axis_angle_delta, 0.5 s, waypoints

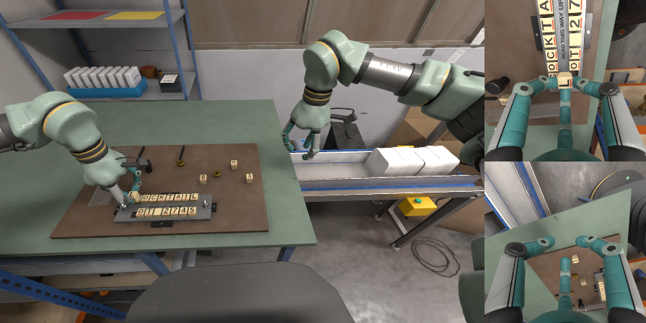R 510 -197 1064, 0 0 -100, -65 76 0, 38, tips 0 -27 147, 24 14 147, -23 13 147. L 426 285 999, 1 -5 -100, -90 -44 2, 14, tips 0 20 146, 17 -11 146, -5 -3 146. Base. Head -3 45. Camera 107 -4 1426, 71 -4 -71, -6 -100 0

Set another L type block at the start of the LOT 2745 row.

right position: 0.1 0.0 0.0; gripper: 3.9; thumb: 0.0 0.0 0.0; index: -0.1 0.0 0.0; middle: 0.0 0.0 0.0
left position: -2.2 1.8 -3.8; rotation: -0.41 0.45 0.79 1.3; gripper: 0.0; thumb: 0.0 -0.3 -0.1; index: -0.3 0.3 -0.2; middle: 0.1 0.1 -0.1
base: 0.0 0.0 0.0
